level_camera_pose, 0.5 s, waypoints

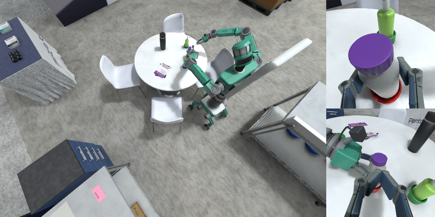R 409 1213 1362, -87 45 -20, -22 0 97, 0. L 326 1318 1347, -20 49 85, 95 -12 30, 54. Base. Camera 2160, -3 94 35, 100 3 0
R602803590413545480478500597000 L581829587480549585595488530054 B500500500

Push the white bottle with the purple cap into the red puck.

L581831586480549585595488530044
